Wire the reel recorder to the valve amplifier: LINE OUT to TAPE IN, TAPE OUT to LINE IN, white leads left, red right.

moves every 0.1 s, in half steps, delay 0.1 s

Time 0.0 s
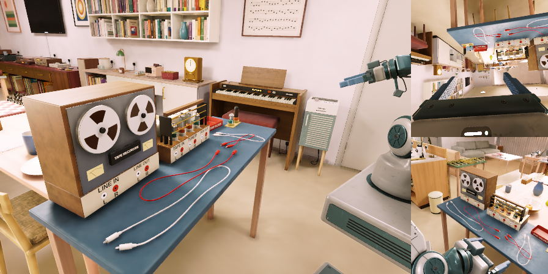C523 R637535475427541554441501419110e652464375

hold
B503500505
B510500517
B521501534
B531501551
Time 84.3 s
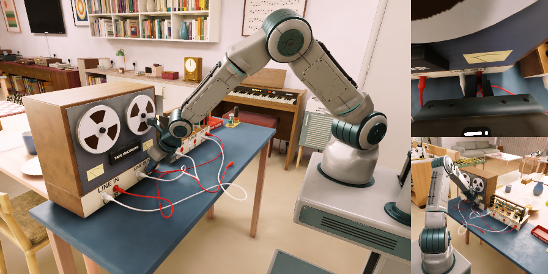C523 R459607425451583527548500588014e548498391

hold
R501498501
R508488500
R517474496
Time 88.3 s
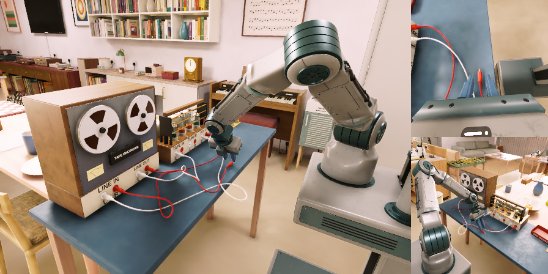C523 R532610452528583548587500450026e553507366

R503528505
R504520504
R503510503
R501504501
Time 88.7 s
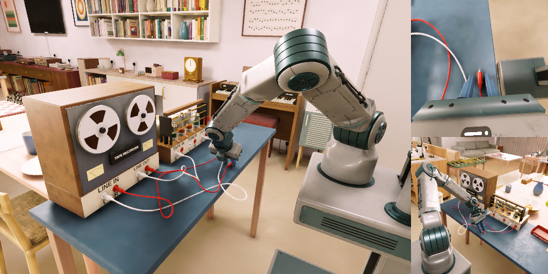C523 R533615453528583548587500450026e550510367

hold
hold
R500500500500500500475
hold
hold
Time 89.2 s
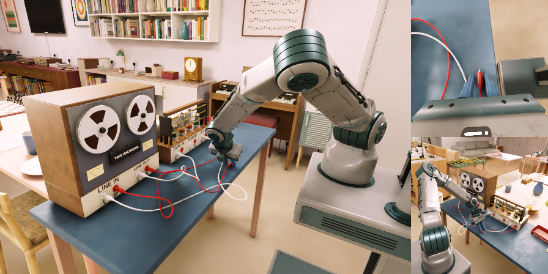C523 R532615453528583548587500450012e550510367

hold
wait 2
R500486497
R497470495
R494458492500490500500
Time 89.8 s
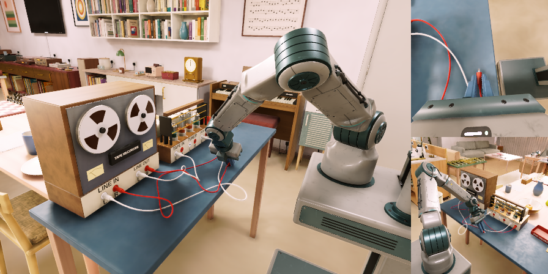C523 R532613453528583548587500450011e551509367

R490454494500480500500
R487458497500470500500
R483466498500464500500
R477474501500462500500
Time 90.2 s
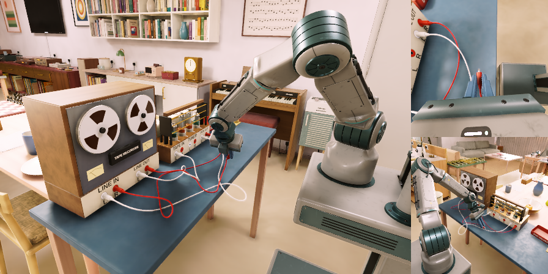C523 R530604452518583552595500468011e559500365

R473480503500460500500
R469484507500460500500
R468488509501462501500
R465492509501462501500
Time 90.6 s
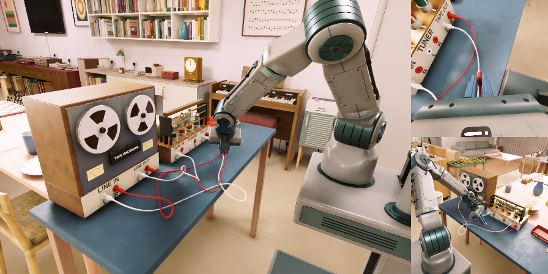C523 R524601453504583555600500492011e563495367

R466496508500460500500
R466498508500460500500
R467500510500462500500
R465502509500462500500
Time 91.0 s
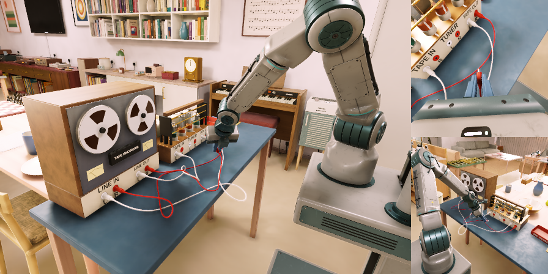C523 R516600455487583554597500524011e564489375

R466502508500462500500
R468502509500460500500
R466502508500460500500
R466504508499462501500
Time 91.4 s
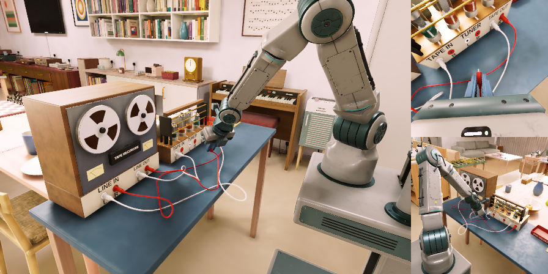C523 R509601456472583549587500550011e563485385

R468504506499462501500
R469504507500462500500
R469504507500460500500
R468504506500460500500
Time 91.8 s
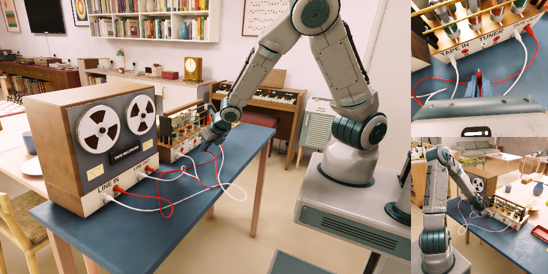C523 R503602458460583539569500572011e563482399

R466506508499462501500
R461512514499468501500
R456520520499476501500
R460522518500486500500
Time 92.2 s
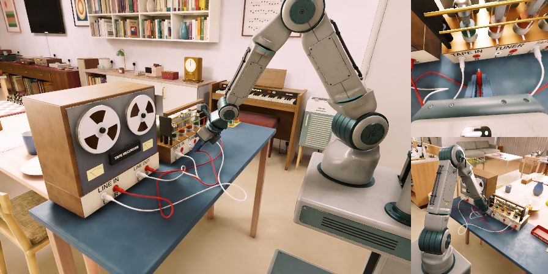C523 R496603460452583529552500585011e562481411

R471520514
R486512506
hold
hold
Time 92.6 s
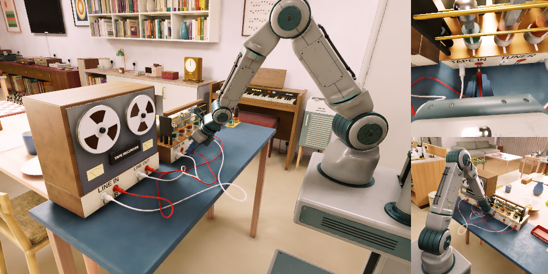C523 R490607463451583528549500587011e558485417

hold
R495498503
R491496508
R486498509
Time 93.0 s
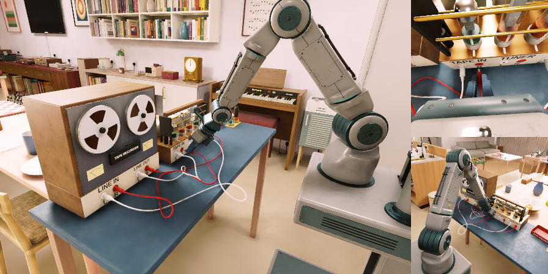C523 R490606463451583528549500587011e558485418

R485500508
R485502508
R488504508
R484502509
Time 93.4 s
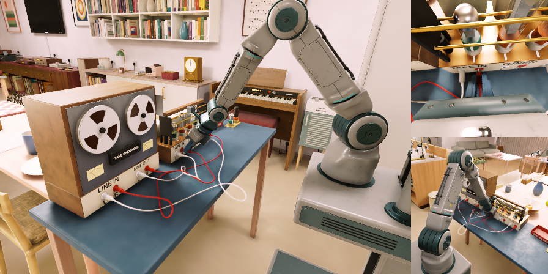C523 R487607464451583528549500587011e557486420

R479502511
R475502513
R472502513500500503500
R472502513
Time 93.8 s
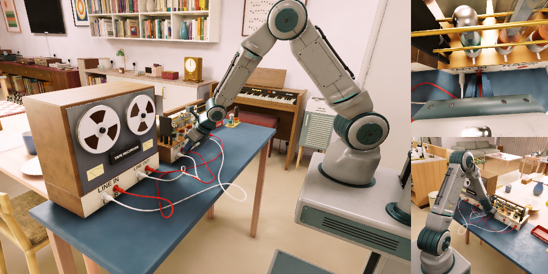C523 R487607465453584527549499587011e557487422

hold
hold
R475502513
hold
R472504513
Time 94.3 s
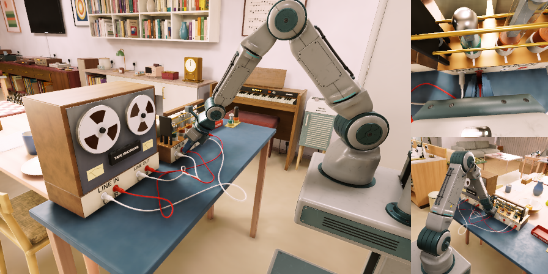C523 R486607465453584527549499587011e557487423

R470504516
hold
hold
hold
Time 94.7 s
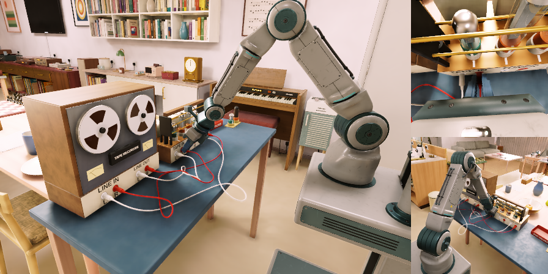C523 R486607465454584527549499587011e557487424

R481502510
R486502506
R493500502
R499500499
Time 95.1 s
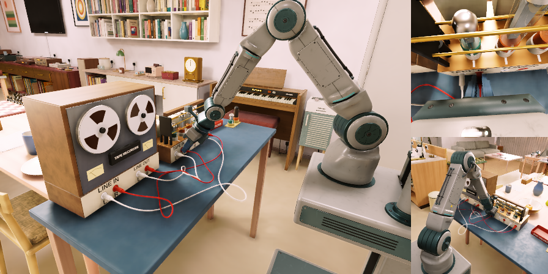C523 R486607465453584527549500587011e557487423

hold
R500498500
hold
hold
R500498500500500500519
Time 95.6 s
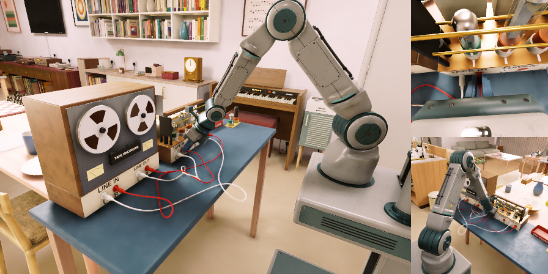C523 R486607465452583527549500587011e557487421

hold
hold
hold
R503496497
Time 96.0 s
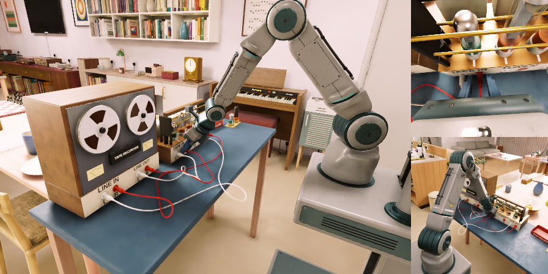C523 R486606465452583527549500587030e557486421

R508486494
R516470491
R528456487
R536440481
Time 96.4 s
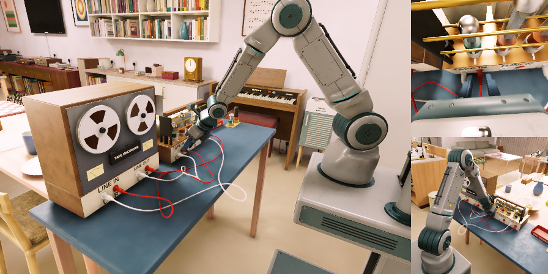C523 R489601463452583527549500587030e562482420

R545428476
R550420474
R551418473
R545422473500500500500
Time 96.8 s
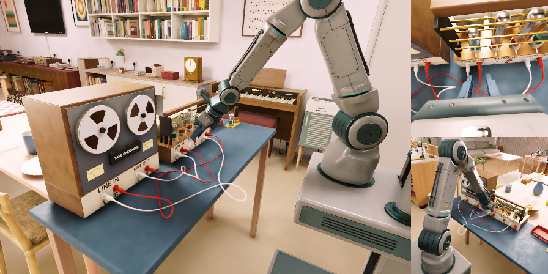C523 R499585458451583527549500587030e580471417

R540432476
R532448483
R523466489
R512480495
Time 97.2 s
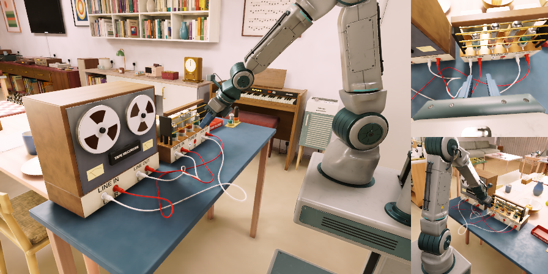C523 R506574454451583527549500587030e595466415

R504492498
hold
hold
hold
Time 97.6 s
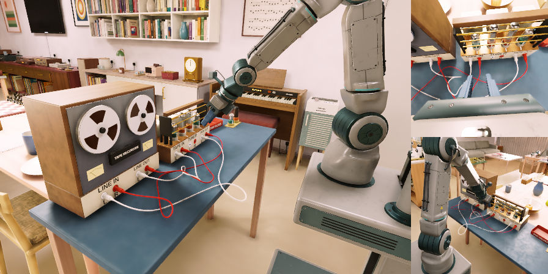C523 R506573454451583527549500587030e596465415

hold
hold
hold
hold
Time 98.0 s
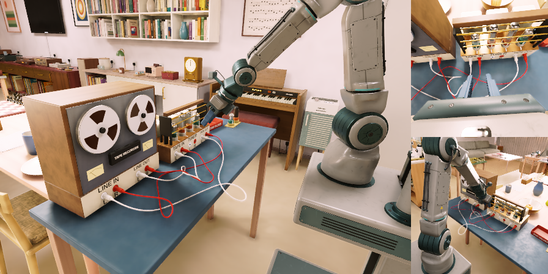C523 R506573454451583527549500587030e596465415

hold
hold
hold
hold
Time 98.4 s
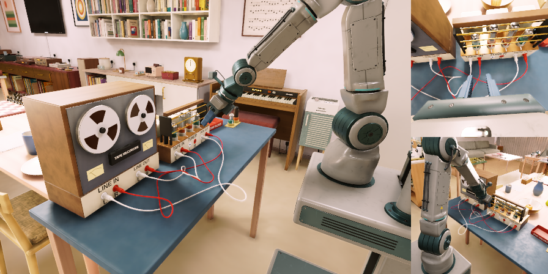C523 R506573454451583527549500587030e596465415

done
